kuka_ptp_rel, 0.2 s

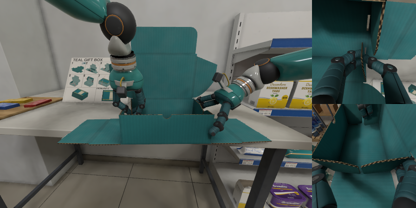R joints 84 58 -73 76 140 -58 5, 545 -91 37, -11 79 -60, 99 14 0, 126, tips 0 -90 135, 12 81 140, -12 77 144. L joints 123 53 -110 107 81 -59 0, 537 121 52, 32 5 -95, -12 99 1, 0, tips 0 5 143, 12 -11 148, -12 -6 144. Torso joints 431. Base. Head 5 18. Camera 194 8 191, 95 9 -30, 9 -100 0

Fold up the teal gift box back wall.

R: PTP_REL {A1 -0.21, A2 1.25, A3 -0.30, A4 2.73, A5 -0.68, A6 2.36, A7 1.59}
R: SET_index({index_x 0.0, index_y 1.7, index_z -0.5})
R: SET_middle({middle_x 0.0, middle_y -1.4, middle_z 0.2})
L: PTP_REL {A1 -0.16, A2 0.29, A3 0.12, A4 0.09, A5 -0.19, A6 0.54, A7 -1.03}
